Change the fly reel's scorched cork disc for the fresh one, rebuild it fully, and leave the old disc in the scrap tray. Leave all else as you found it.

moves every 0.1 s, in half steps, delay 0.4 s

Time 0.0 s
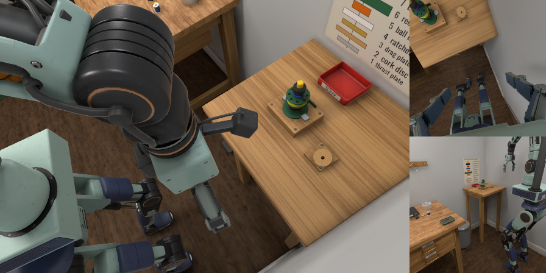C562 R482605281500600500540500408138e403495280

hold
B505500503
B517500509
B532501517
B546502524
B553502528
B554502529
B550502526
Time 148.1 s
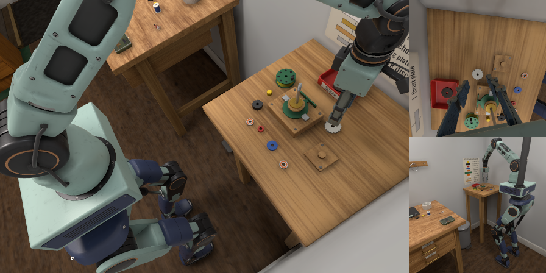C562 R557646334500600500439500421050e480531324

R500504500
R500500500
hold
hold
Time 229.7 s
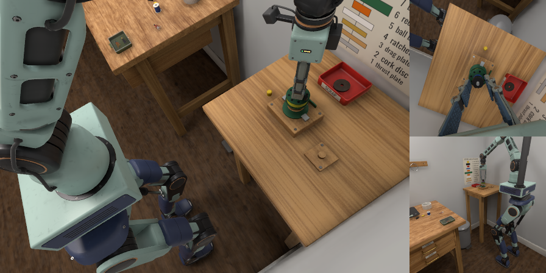C562 R534631346500600500523500597039e472516302

R500500500500526500500
R500500500
hold
hold
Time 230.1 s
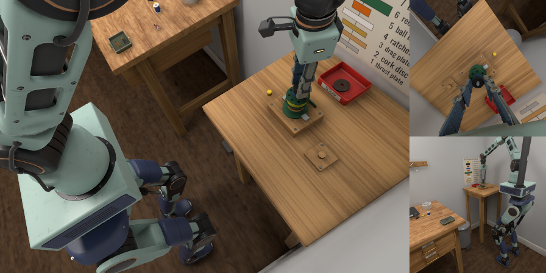C562 R534631346500600501492499600029e474518298

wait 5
R500502500
hold
hold
R500502500500536500500
R500502500499572499500
R500502500497594500500
R500502500500606500500
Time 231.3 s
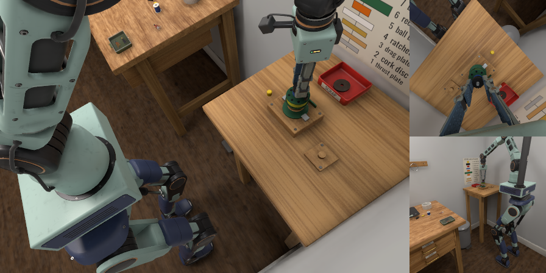C562 R534631346500600500501500600029e474518299

R500502500500608500500
R500502500497610500500
R500502500497610500500
R500502500500610500500
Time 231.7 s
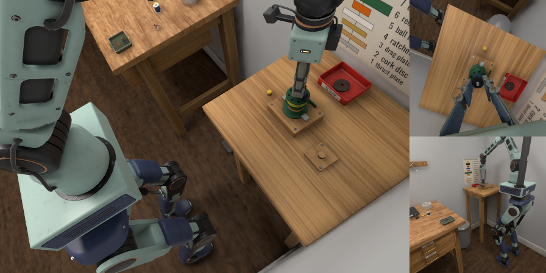C562 R534631347500600500544500590029e472516303

R499502499500612500500
R499502499500610500500
R499502499499610501500
R499502499499610501500
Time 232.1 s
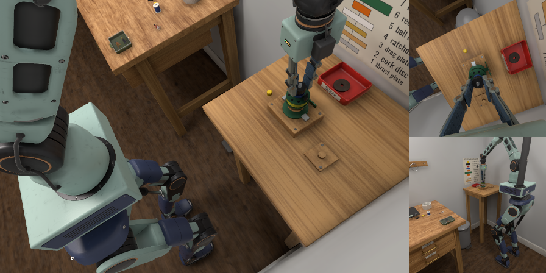C562 R534632347500600500596500529029e469515309

R499502499497612500500
R499500499497612500500
R499500499500612500500
R499500499500610500500
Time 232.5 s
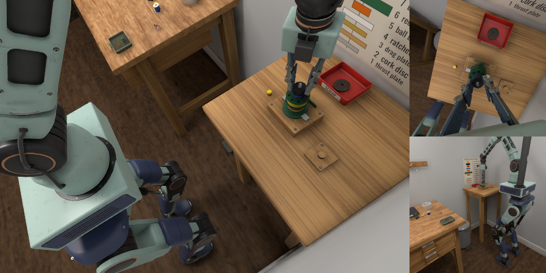C562 R534632347500600501586500449029e467514315

R499500499499612499500
R499500499499612501500
R500500500499610501500
R500500500499610499500
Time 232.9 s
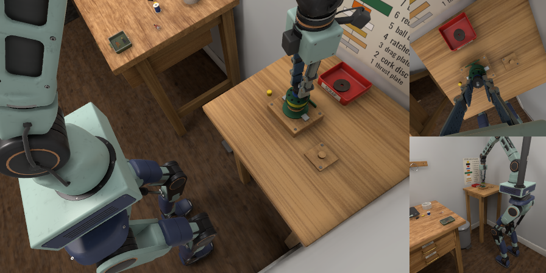C562 R534632347500600501520501402029e464514321

R499500501499608499500
R500500500499610501500
R500500500500610500500
R500500500499606499500
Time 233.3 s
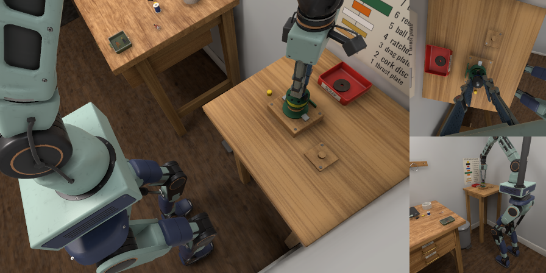C562 R534632346500600501440500420029e462515328

R500500500500468500500
hold
hold
hold
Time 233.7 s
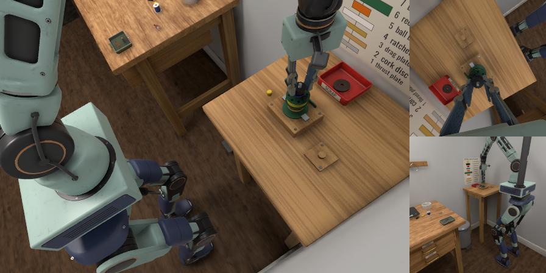C562 R534632346500600501401500488029e459516334

hold
R500500500500514500500
R500500500500530500500
R501500499500538500500
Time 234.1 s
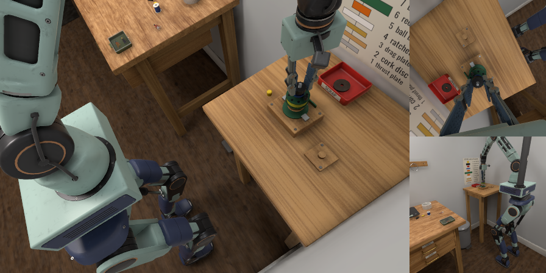C562 R534632347500600500403500475028e460516333

R501500499500540500500
R500500500500540500500
R500500500500536500500
R500500500500524500500
